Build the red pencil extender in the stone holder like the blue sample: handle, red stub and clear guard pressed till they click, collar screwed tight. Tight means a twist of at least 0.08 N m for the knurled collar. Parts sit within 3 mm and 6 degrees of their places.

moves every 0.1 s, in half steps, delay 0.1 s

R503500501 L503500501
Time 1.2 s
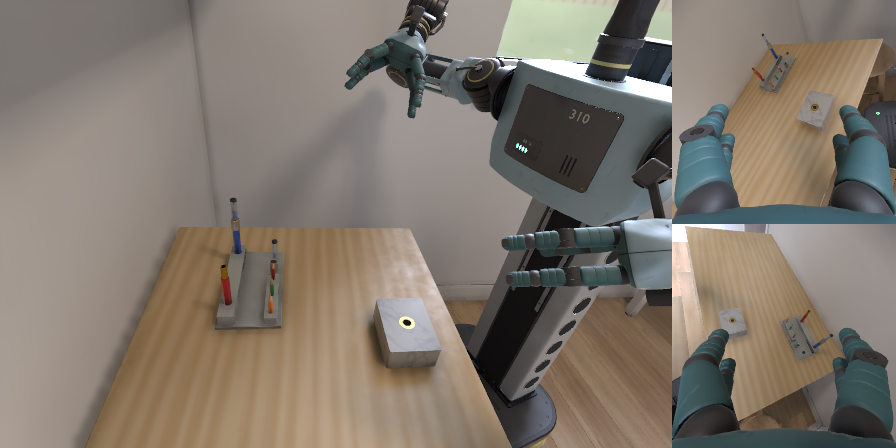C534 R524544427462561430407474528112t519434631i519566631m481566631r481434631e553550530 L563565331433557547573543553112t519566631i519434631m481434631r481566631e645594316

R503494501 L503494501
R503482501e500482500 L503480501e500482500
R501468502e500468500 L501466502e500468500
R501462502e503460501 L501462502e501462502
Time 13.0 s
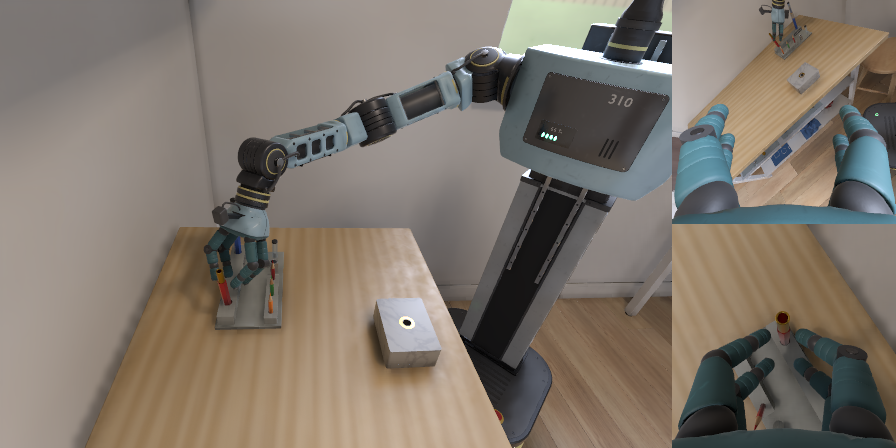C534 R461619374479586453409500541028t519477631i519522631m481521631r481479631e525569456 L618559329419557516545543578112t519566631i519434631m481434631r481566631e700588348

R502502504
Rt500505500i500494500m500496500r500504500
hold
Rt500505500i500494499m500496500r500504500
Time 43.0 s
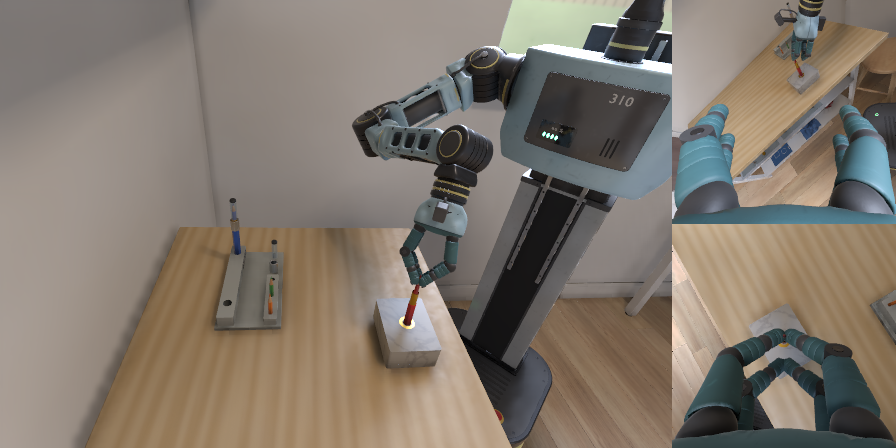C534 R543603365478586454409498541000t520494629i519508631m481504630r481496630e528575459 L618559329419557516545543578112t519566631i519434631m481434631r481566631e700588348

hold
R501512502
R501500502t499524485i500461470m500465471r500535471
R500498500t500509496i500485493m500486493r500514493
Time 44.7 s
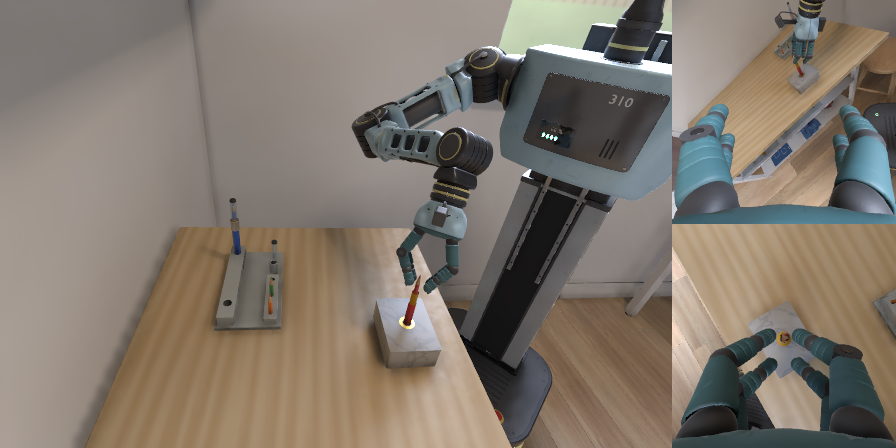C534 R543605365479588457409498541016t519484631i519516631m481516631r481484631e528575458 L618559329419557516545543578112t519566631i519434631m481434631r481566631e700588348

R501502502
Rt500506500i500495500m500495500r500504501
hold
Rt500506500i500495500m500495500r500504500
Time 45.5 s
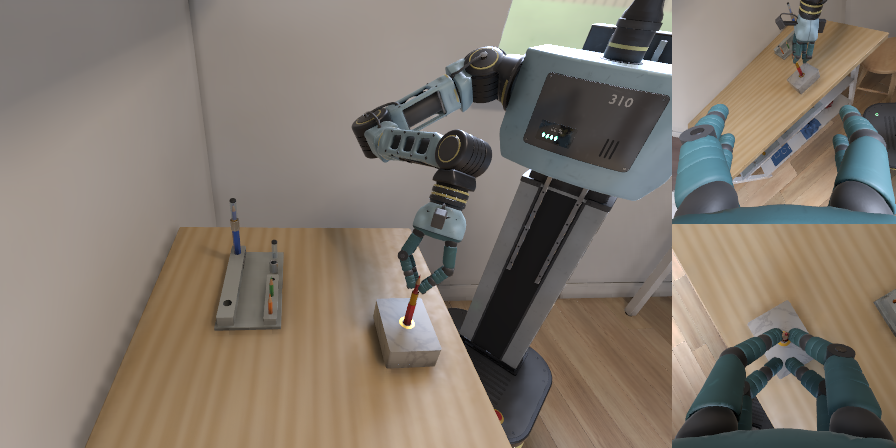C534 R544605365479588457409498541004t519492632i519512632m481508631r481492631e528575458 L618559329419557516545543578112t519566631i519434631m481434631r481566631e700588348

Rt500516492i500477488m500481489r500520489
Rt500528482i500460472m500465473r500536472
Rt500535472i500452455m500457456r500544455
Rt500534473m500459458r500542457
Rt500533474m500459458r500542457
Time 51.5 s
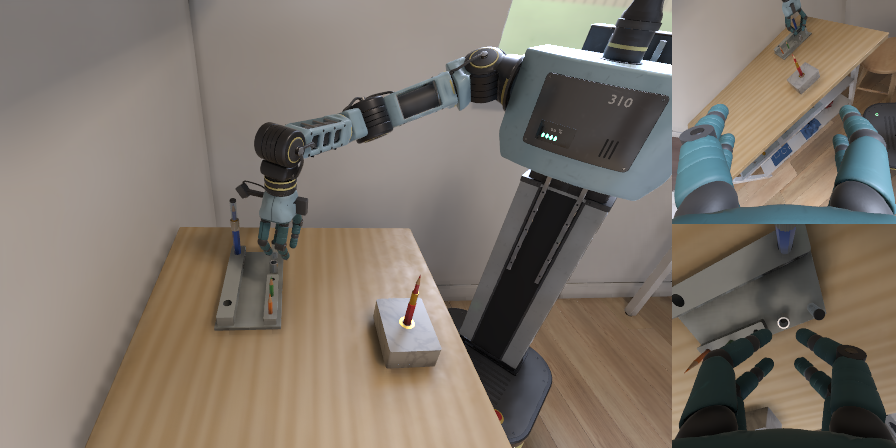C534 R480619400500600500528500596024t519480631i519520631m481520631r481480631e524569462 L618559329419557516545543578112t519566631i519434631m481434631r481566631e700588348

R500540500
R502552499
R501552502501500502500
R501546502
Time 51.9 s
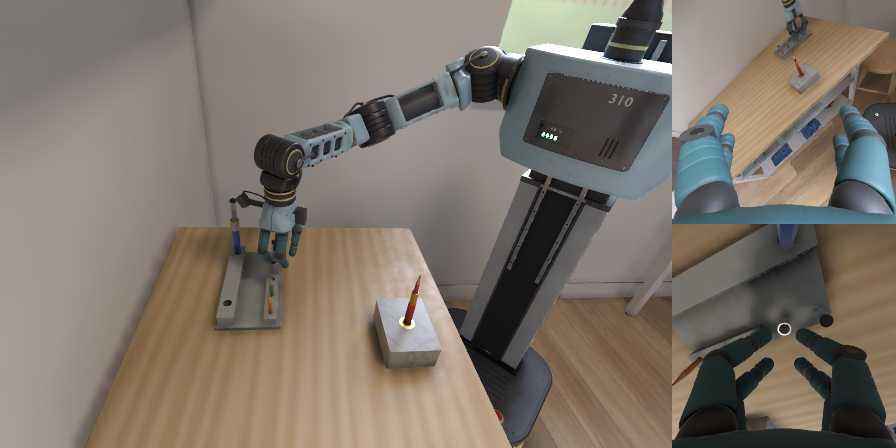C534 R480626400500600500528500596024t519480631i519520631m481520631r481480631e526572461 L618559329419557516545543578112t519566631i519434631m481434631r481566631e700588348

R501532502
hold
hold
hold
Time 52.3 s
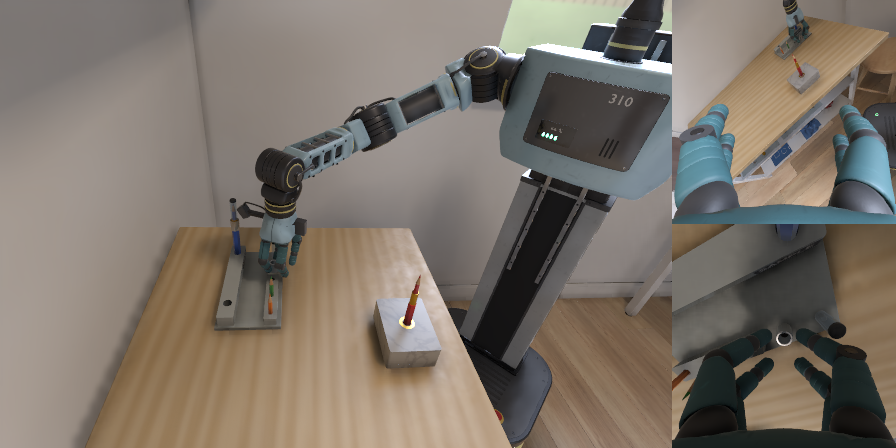C534 R479630400500600500528500596024t519480631i519520631m481520631r481480631e526573460 L618559329419557516545543578112t519566631i519434631m481434631r481566631e700588348

Rt500504500i500494500m500495500r500505500
hold
Rt500504500i500494500m500495500
Rt500504500i500494500m500495500r500505500
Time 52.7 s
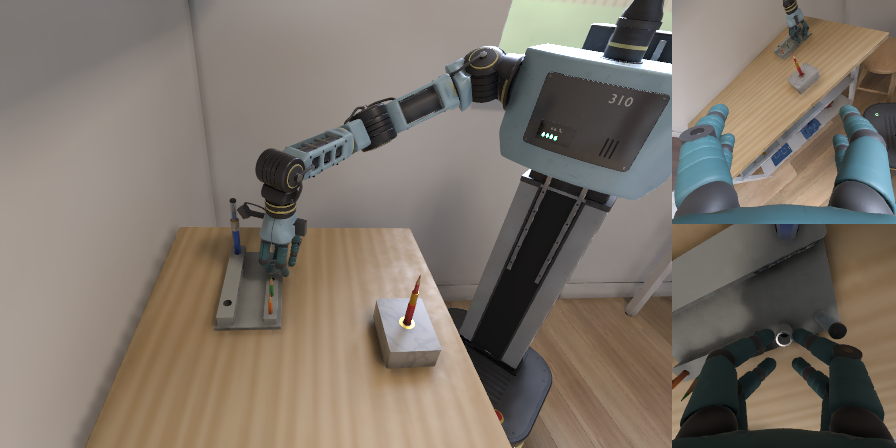C534 R480630400500600500528500596016t519484631i519515632m481516631r481484631e526573461 L618559329419557516545543578112t519566631i519434631m481434631r481566631e700588348

Rt500502500i500499500m500495500r500505500
Rt500499500m500495500
Rt500499500m500495500r500505500
Ri500499499m500495500r500505500
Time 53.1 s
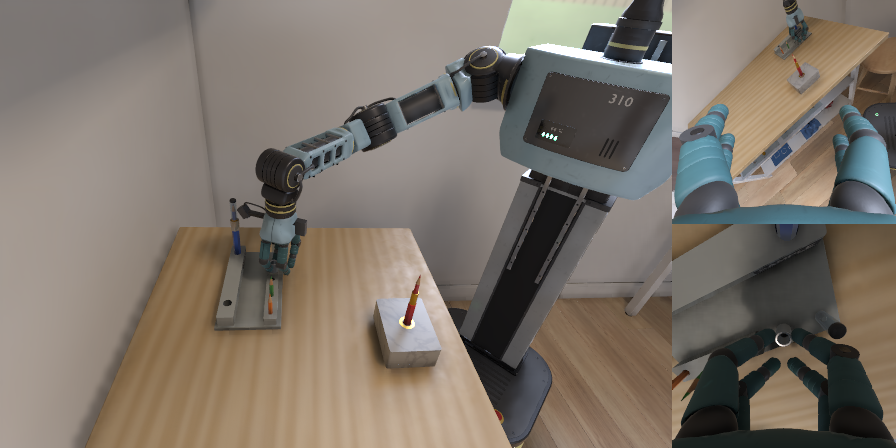C534 R480630400500600500528500596016t519483631i519515632m481510631r481489631e526573461 L618559329419557516545543578112t519566631i519434631m481434631r481566631e700588348

Rm500495500
Rm500495500r500505500
Rt500503499i500494498m500496498r500503499
Rt500507498i500488496m500491495r500509496
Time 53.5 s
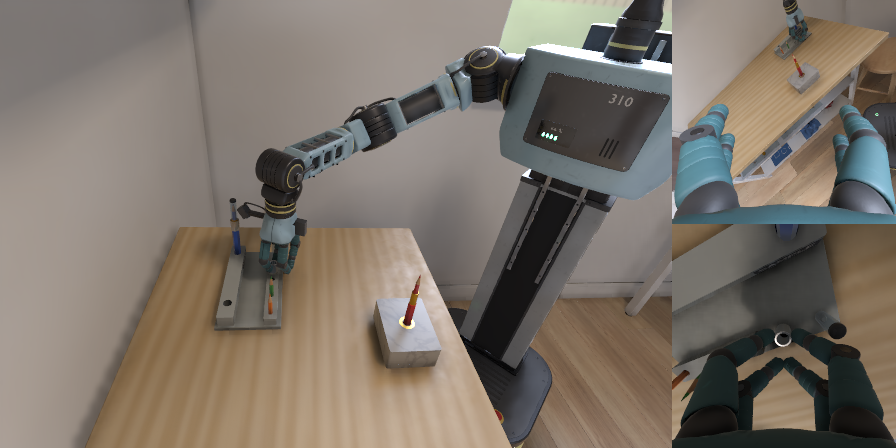C534 R480630400500600500528500596015t519483631i519515631m481506632r481493631e526573461 L618559329419557516545543578112t519566631i519434631m481434631r481566631e700588348

Rt500511496i500483493m500486492r500514492
Rt500511496i500483493m500485492r500514492
Rt500511496r500514492
Rt500509497i500486494m500488494r500512494
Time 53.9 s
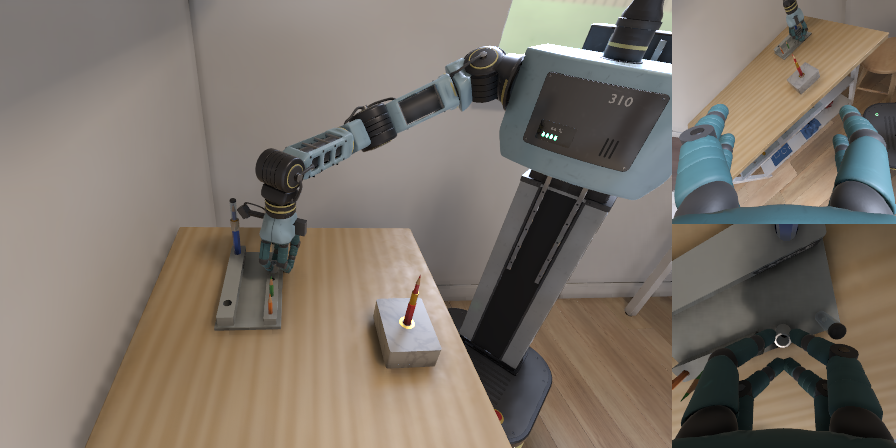C534 R479630400500600500528500596011t519485631i519513631m481505630r481494630e526573461 L618559329419557516545543578112t519566631i519434631m481434631r481566631e700588348

Rt500506498i500491497m500493497r500507497
Rt500504499i500492498m500494498r500505498
Ri500492497m500494497
hold
hold
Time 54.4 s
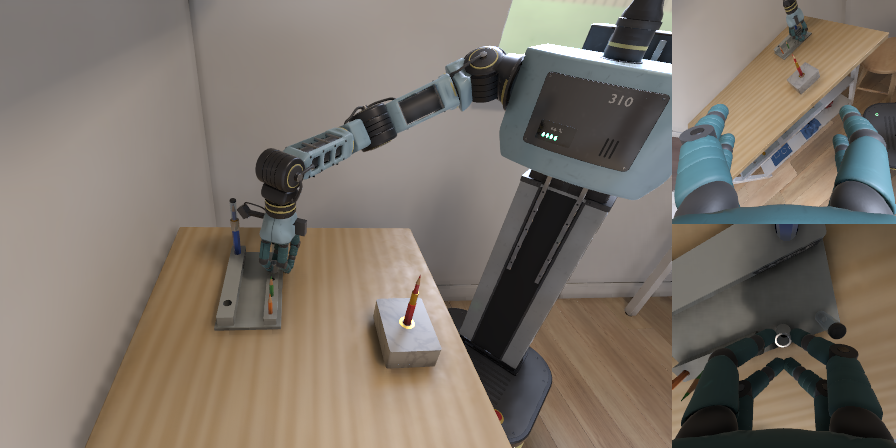C534 R480630400500600500528500596012t519485631i519513631m481506631r481493631e526573461 L618559329419557516545543578112t519566631i519434631m481434631r481566631e700588348

hold
R503500501
R504500498
hold
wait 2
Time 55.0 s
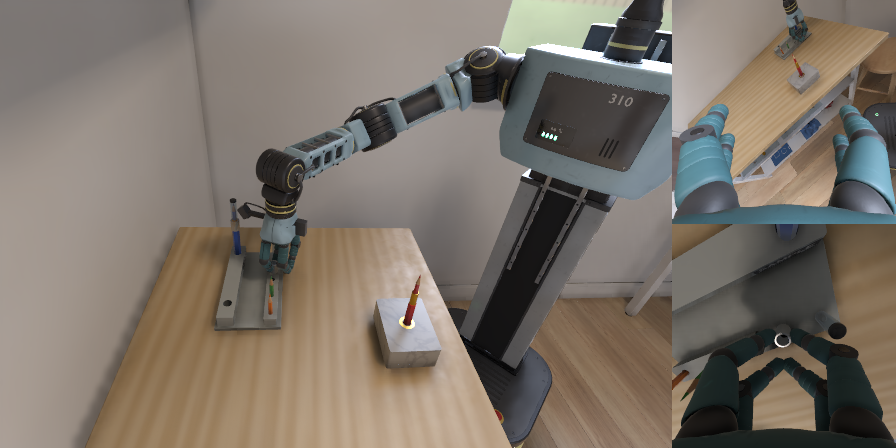C534 R480630399500600500528500596012t519485631i519513631m481506630r481493631e526573460 L618559329419557516545543578112t519566631i519434631m481434631r481566631e700588348

hold
hold
R501480502
R503456503
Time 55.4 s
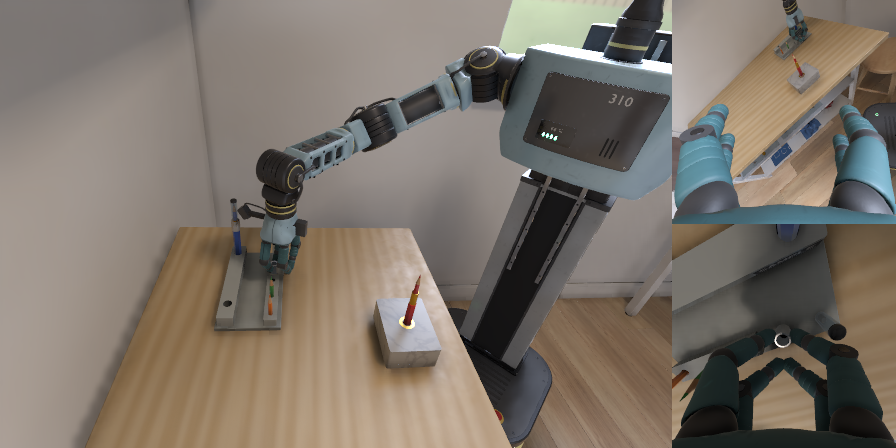C534 R480630399500600500528500596012t519485631i519513631m481506630r481493631e526573460 L618559329419557516545543578112t519566631i519434631m481434631r481566631e700588348

R509426500500498500500
R523408496500492500500
R550408490500480500500t500506498i500491497m500493497r500507497
R580418483500466500500t500507498i500489496m500491496r500508496
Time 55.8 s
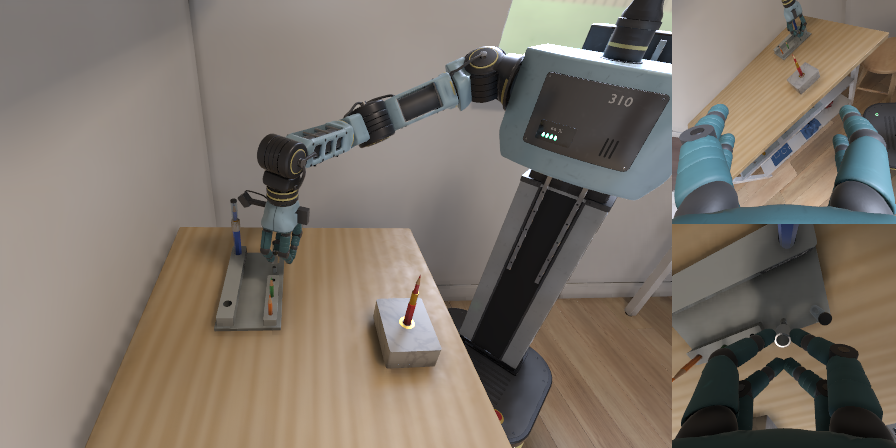C534 R482619399499600500526500597012t519485631i519513631m481506630r481493631e525570463 L618559329419557516545543578112t519566631i519434631m481434631r481566631e700588348

R601428480500456500500t500508497i500488495m500490495r500510495
R612434475501452497500t500509496i500486494m500488494r500512494e491482513
R611436474501452497500t500510496i500484493m500487493r500513493e484462507
R608438473501452497500t500510496i500483492m500485492r500514493e478448501
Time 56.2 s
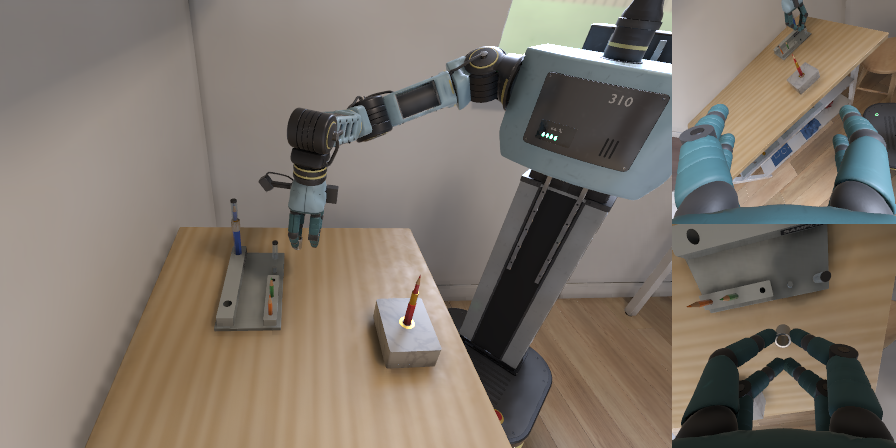C534 R497607395498600500503500600011t519486631i519513631m481505630r481494630e523567466 L618559329419557516546543578112t519566631i519434631m481434631r481566631e700588348

R601438471501452497500e481444491
R596440470501450497500e484444479
R587438465501450497500e488442468
R579438462501450497500e491440460
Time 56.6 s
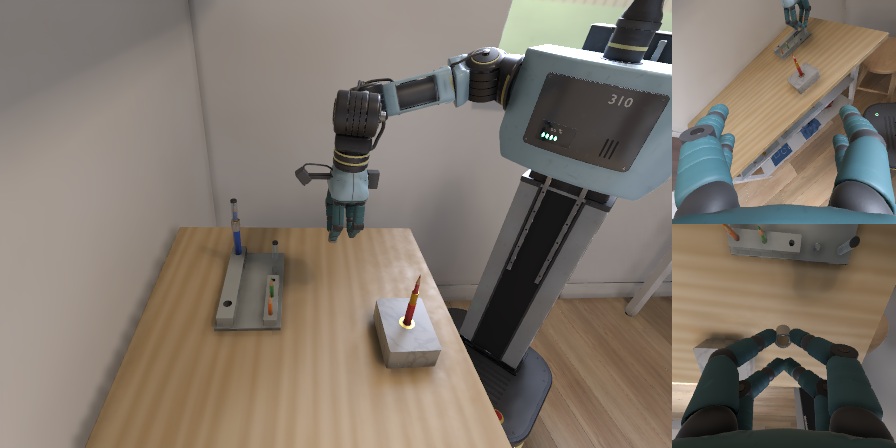C534 R513597390499600500476500597011t519486630i519513631m481505630r481494630e520558464 L618559329419557516545543578112t519566631i519434631m481434631r481566631e700588348

R570438457501450497500e495440454
R565438455501452497500e498436448
R559440451499452498500e503440448
R557444448499452498500t500508497i500485494m500488494r500512494e508440441
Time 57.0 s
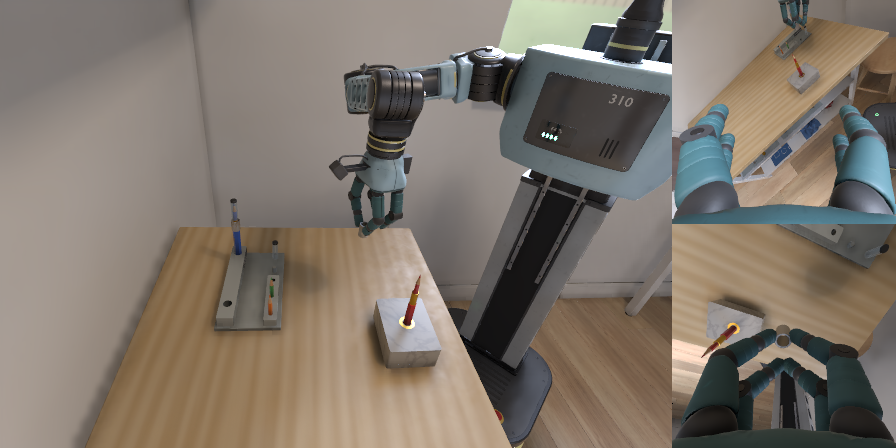C534 R525587383499600501450499587011t519486630i519513631m481505630r481494630e520548456 L618559329419557516545543578112t519566631i519434631m481434631r481566631e700588348

R564456442499452498500t500505499i500490496m500493497r500507497
R571474439500456500500t500504499i500492497m500494498r500505498
R576506441500468500500
R573536449500480500500
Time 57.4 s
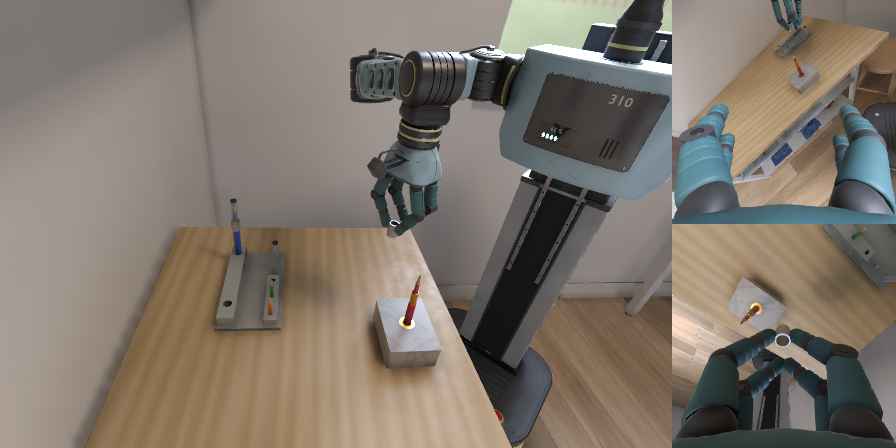C534 R535581373500600501429499571012t519485631i519513631m481506631r481494630e523543445 L618559329419557516545543578112t519566631i519434631m481434631r481566631e700588348

R562550463
R547546474i500491497m500493497r500507497
R529530487t500507498i500490496m500491496r500509496
Rt500505498i500492497m500494497r500506497
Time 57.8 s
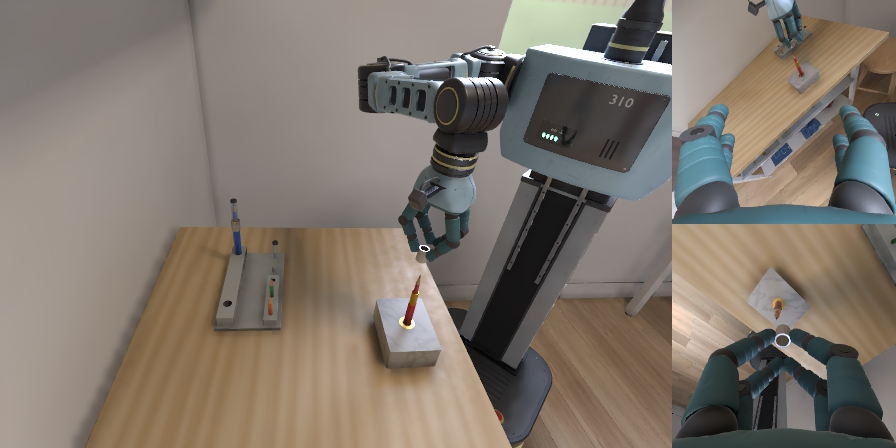C534 R545588366499600501425499566012t519485631i519513631m481506631r481493631e526546439 L618559329419557516545543578112t519566631i519434631m481434631r481566631e700588348

hold
hold
hold
hold
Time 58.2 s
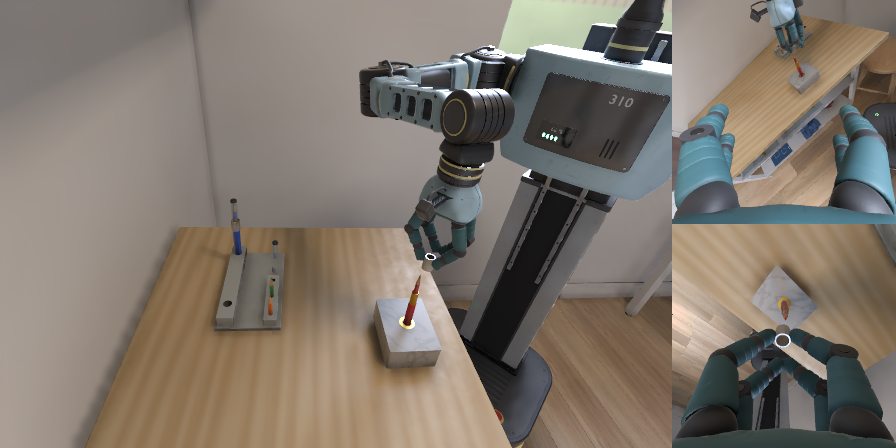C534 R546589366500600501425499566012t519485631i519513631m481506631r481493630e526546438 L618559329419557516545543578112t519566631i519434631m481434631r481566631e700588348

hold
hold
R498498505
hold
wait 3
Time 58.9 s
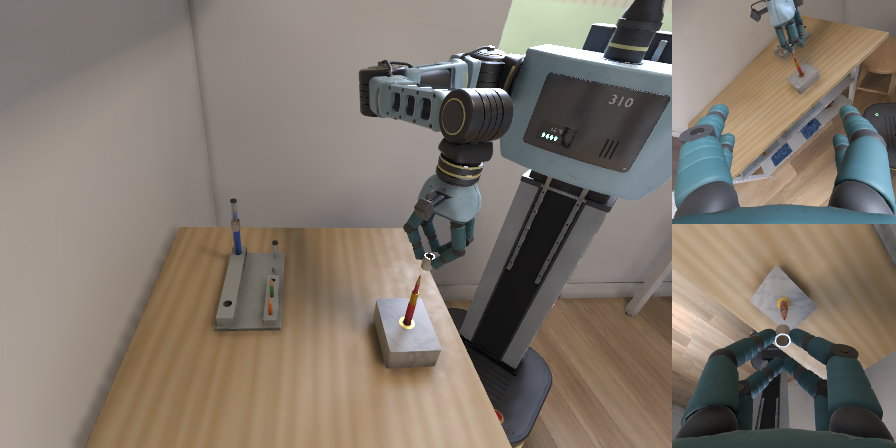C534 R546589366500600501425499566012t519485631i519513631m481506631r481493630e526546439 L618559329419557516545543578112t519566631i519434631m481434631r481566631e700588348

R491510495501500497500
R484522490503500497500
R484536490503500497500
R490544493
R497546499
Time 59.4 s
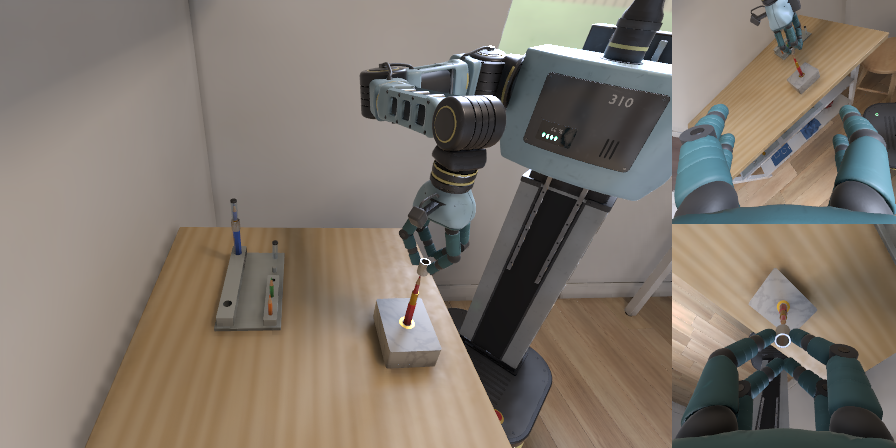C534 R544593364501600502425500566012t519485631i519513631m481506631r481493630e526548438 L618559329419557516545543578112t519566631i519434631m481434631r481566631e700588348

R499544503500498500500
R497532503500484500500
R495522504500468500500
R494512505498456501500
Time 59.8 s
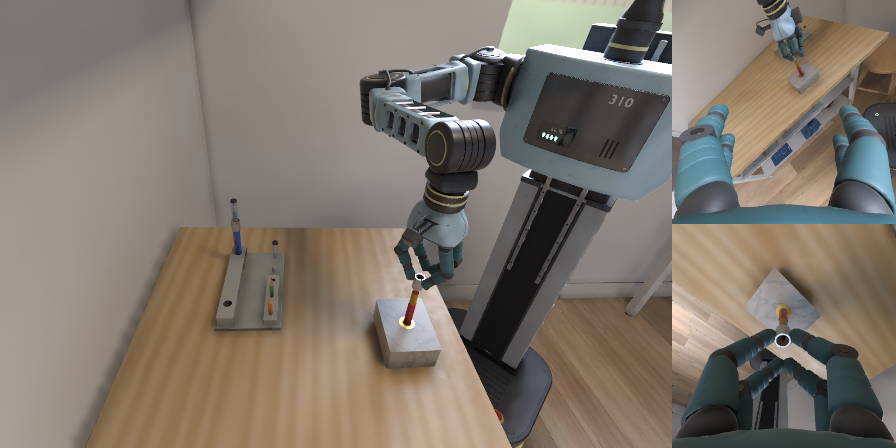C534 R543600364502600503422500563012t519485631i519513631m481506631r481493630e527550438 L618559329419557516545543578112t519566631i519434631m481434631r481566631e700588348

R494508507498450501500
R494506507498448501500
R494504505500448500500i500491497m500493497r500507497
R493504503500448500500t500506498i500489496m500491496r500509496
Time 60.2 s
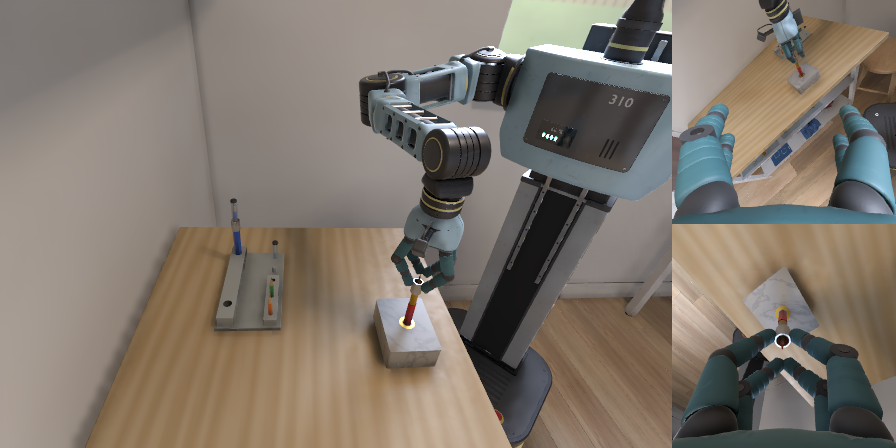C534 R542601365501600502408500539012t519485631i519513631m481506631r481493630e526551439 L618559329419557516545543578112t519566631i519434631m481434631r481566631e700588348

R493504503500450500500t500507498i500488495m500490495r500510496
R493504503500450500500t500508497i500486494m500488494r500512495
R493504503500452500500t500510496i500485493m500487493r500513493
R495502502500464500500t500508497i500486494m500488494r500511494
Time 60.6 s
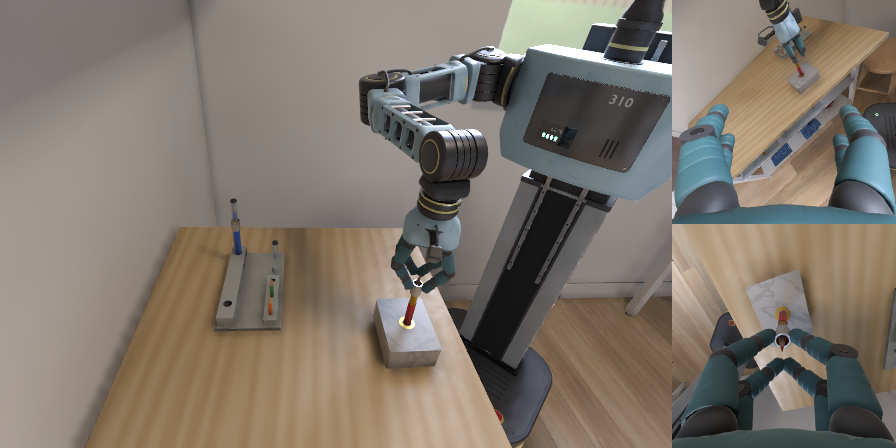C534 R541602365500600503401500511011t519485631i519512631m481505630r481494630e526550439 L618559329419557516545543578112t519566631i519434631m481434631r481566631e700588348

Rt500509497i500485494m500487494r500513494
Rt500508497i500486494m500489494r500511494
Rt500505499i500491497m500493497r500506497
Rt500504499i500492497m500494498r500506498
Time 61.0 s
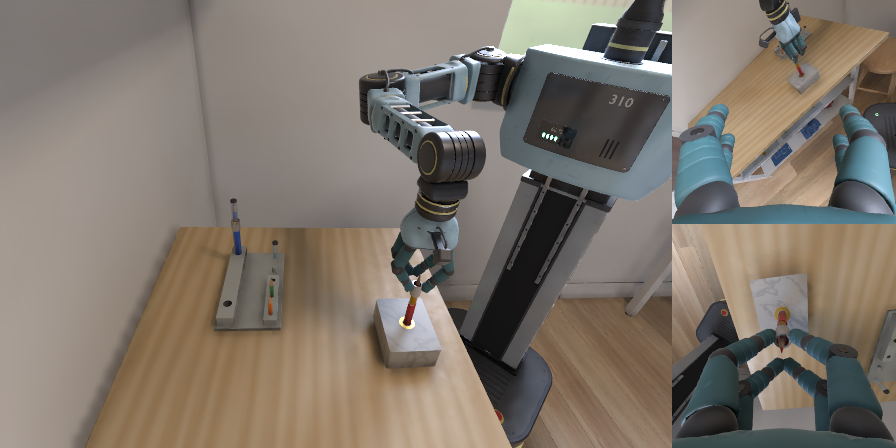C534 R541602365500600503400500499011t519485631i519512631m481505630r481494630e526550439 L618559329419557516545543578112t519566631i519434631m481434631r481566631e700588348

hold
R502504504m500494497
R502514504
R499520503
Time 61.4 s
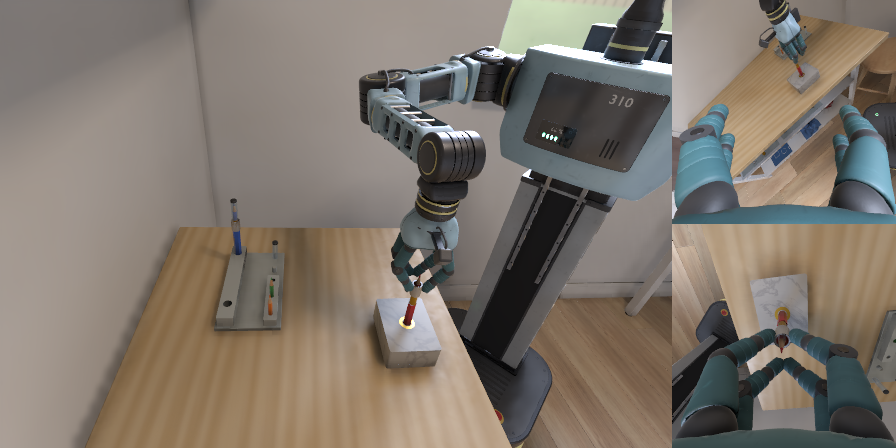C534 R541603365500600503400500499012t519484631i519513631m481505631r481493631e526550439 L618559329419557516545543578112t519566631i519434631m481434631r481566631e700588348

R499522503
R501520502
R502516504
R499510503
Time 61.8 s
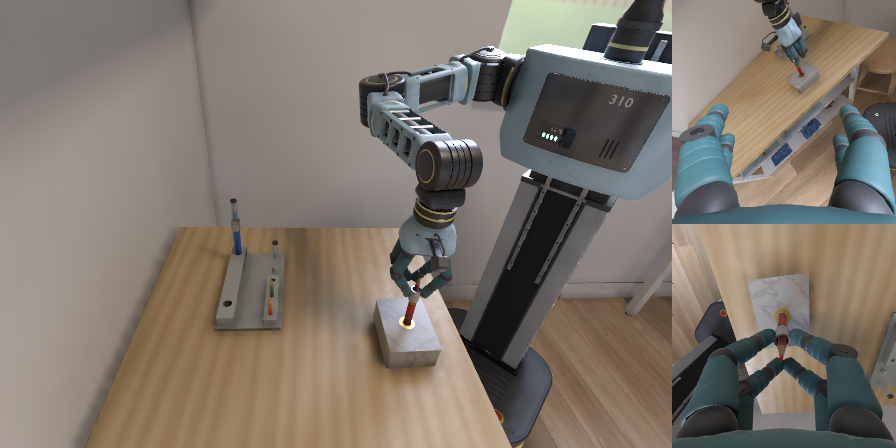C534 R541606365500600503400500499012t519484631i519513631m481506631r481493631e526552439 L618559329419557516545543578112t519566631i519434631m481434631r481566631e700588348

R499506503
R501502502500514500500
R505502502500542500500
R510502502500576500500t500506498i500491496m500492496r500508496
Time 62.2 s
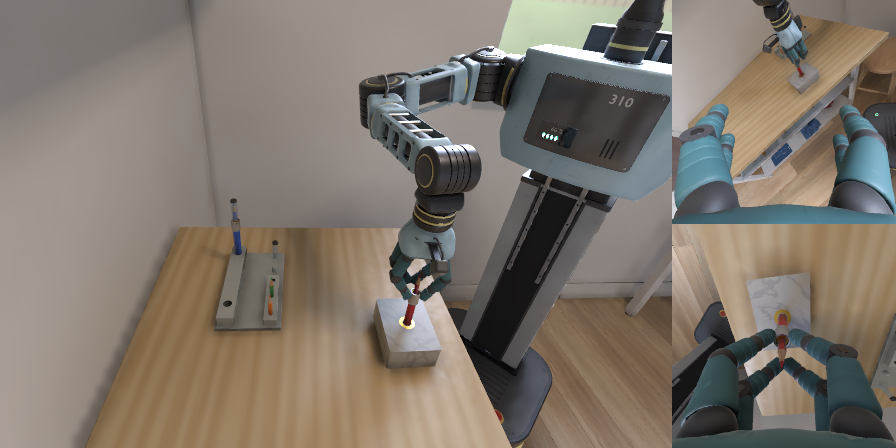C534 R541607365500600503400500503012t519484631i519512631m481506631r481493631e526552439 L618559329419557516545543578112t519566631i519434631m481434631r481566631e700588348

R515502500500608500500t500507498i500489496m500490496r500509496
R516500497500628500500t500509497i500488495m500489495r500511495
R516500493500640500500i500487495m500487494r500512494
R515500489500644500500t500510496i500485493m500486493r500514493
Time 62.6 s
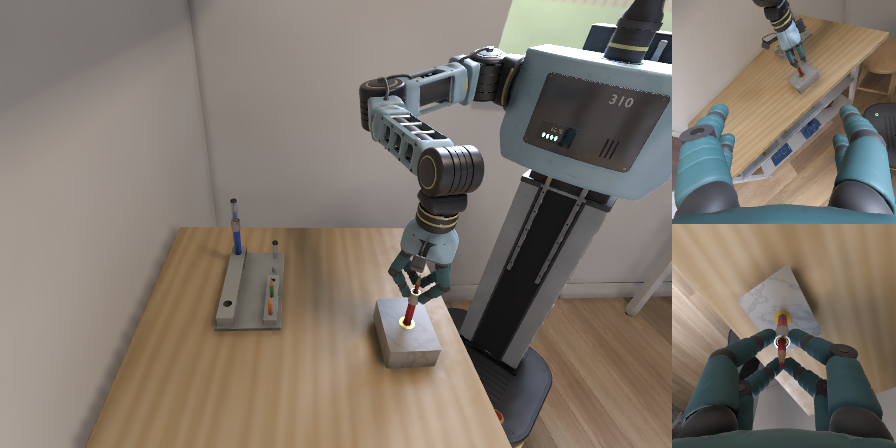C534 R543607364501600502418500558011t519485631i519512631m481505631r481494631e527554438 L618559329419557516545543578112t519566631i519434631m481434631r481566631e700588348

R512500488500644500500t500511496i500484493m500485492
R509500485498644501500t500510496
R505500482498646501500
R501500482498646501500
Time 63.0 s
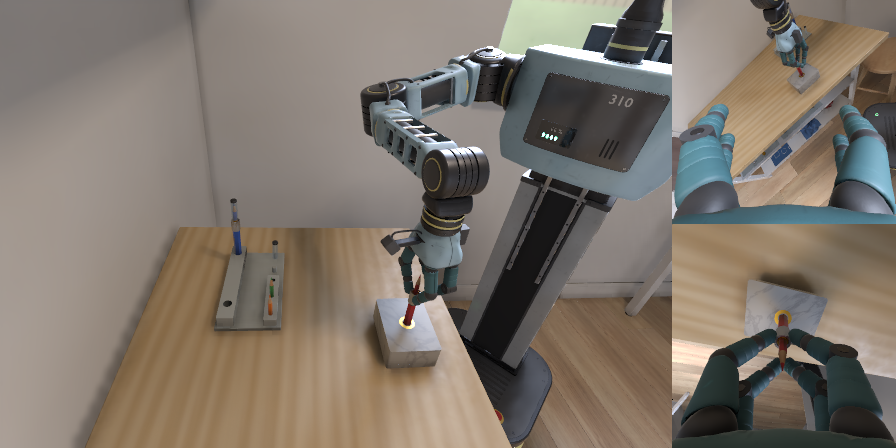C534 R545608362502600501486500599010t519486631i519512631m481505630r481494631e528556437 L618559329419557516545543578112t519566631i519434631m481434631r481566631e700588348

R499500483499646498500
R494500483499646498500
R491500484500646500500
R487500486498646501500
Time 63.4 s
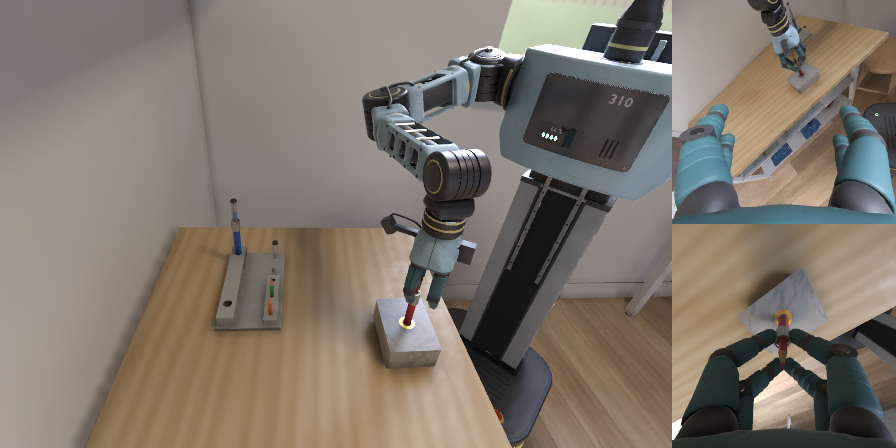C534 R544608359502600499563500578010t518486630i519512631m481505630r481494631e530557435 L618559329419557516545543578112t519566631i519434631m481434631r481566631e700588348

R484500490498644501500
R481500493498644501500
R480500496498646501500
R480500500500646500500
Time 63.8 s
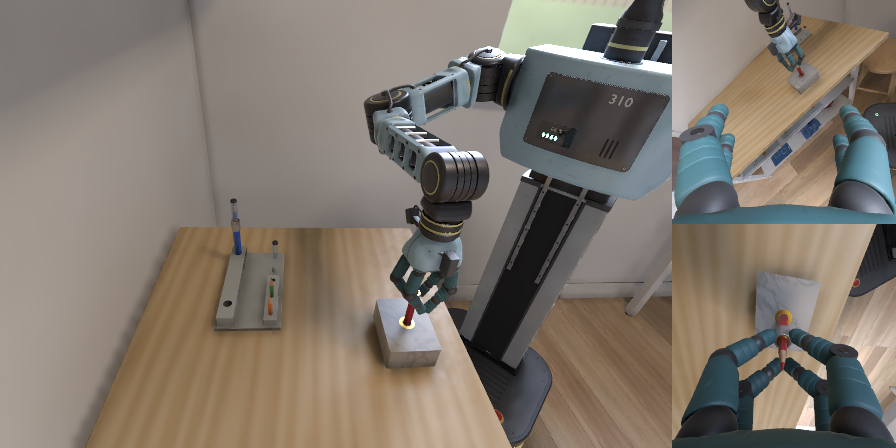C534 R542608357500600498600500508010t519486630i519512631m481505630r481494631e531559434 L618559329419557516545543578112t519566631i519434631m481434631r481566631e700588348

R480500505500646500500
R484500507498634501500
R486500508498612501500
R490500507498578501500
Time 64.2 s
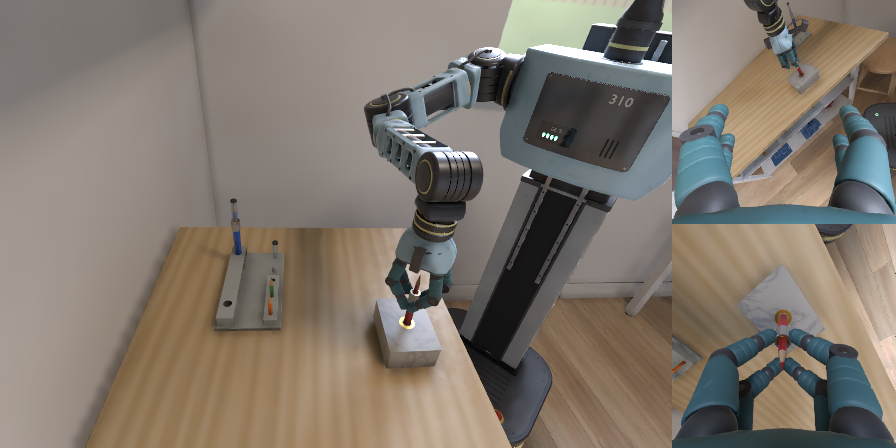C534 R539608358498600498575500434011t519485630i519512631m481505630r481494631e531561435 L618559329419557516545543578112t519566631i519434631m481434631r481566631e700588348

R493500503500544500500
R495500502500520500500
hold
hold
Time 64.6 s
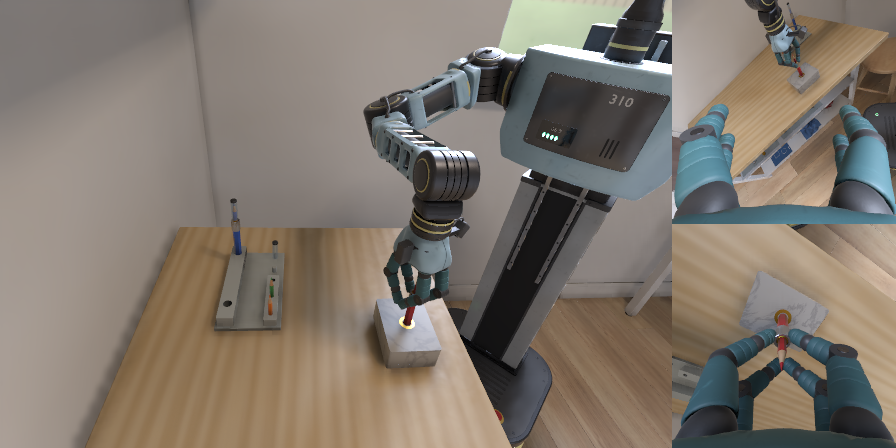C534 R538608359498600499556500417011t519485631i519512631m481505630r481494631e531561435 L618559329419557516545543578112t519566631i519434631m481434631r481566631e700588348

hold
Rt500507498i500488495m500489495r500511495
Rt500503499i500496498m500496498r500504498
Rt500499500i500501500m500501500r500499500
Rt500497500i500503500m500503500r500497500
R498500501t500495500i500505500m500505500r500495500
Rt500493500i500506500m500512500r500489500
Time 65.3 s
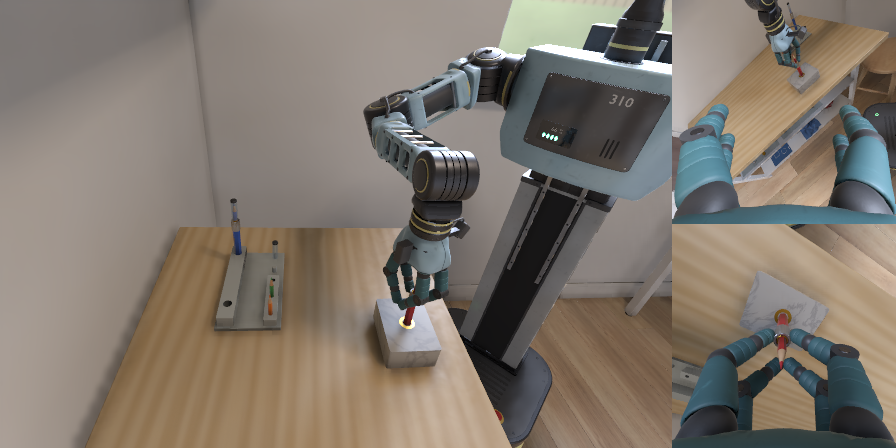C534 R538608359498600499555500417016t519482631i519515631m481507631r481491631e531561435 L618559329419557516545543578112t519566631i519434631m481434631r481566631e700588348

Rt500495500
Rt500501500m500509500
R501498502500496500500i500501500
R502500499500472500500r500498500
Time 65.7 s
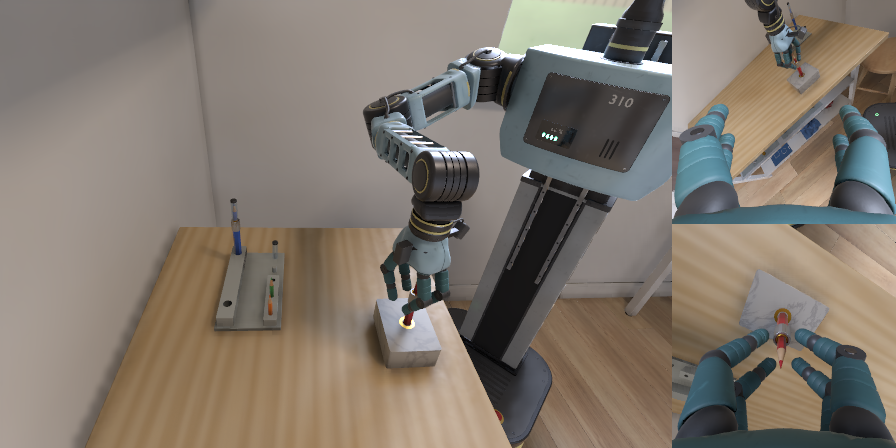C534 R538608358498600499555500417025t519478631i519520631m481518631r481482631e531561435 L618559329419557516545543578112t519566631i519434631m481434631r481566631e700588348

R505500496500444500500
R508500494500408500500
R513498494500380500500
R518498496502364499500
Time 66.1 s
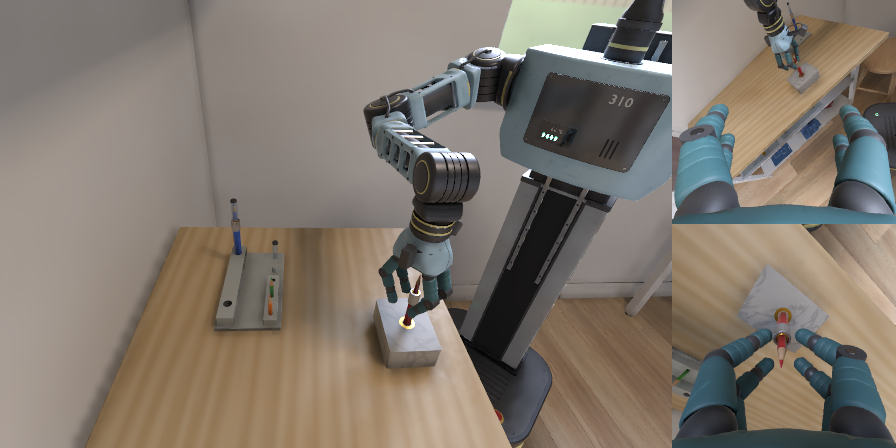C534 R539608357498600498580500440023t519480631i519520631m481519631r481481631e531560434 L618559329419557516545543578112t519566631i519434631m481434631r481566631e700588348

R519498498502358499500
R521500502502356499500
R520500504502354499500
R519500509502354499500
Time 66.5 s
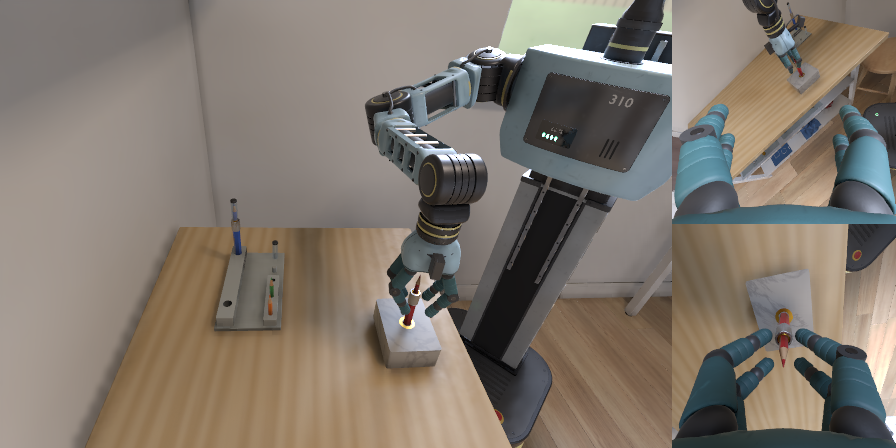C534 R542608357500600499599500515023t519480631i519520631m481519631r481480631e531558433 L618559329419557516545543578112t519566631i519434631m481434631r481566631e700588348

R518500511501354502500
R516500515501356502500
R513498518501356502500
R510498522500356500500
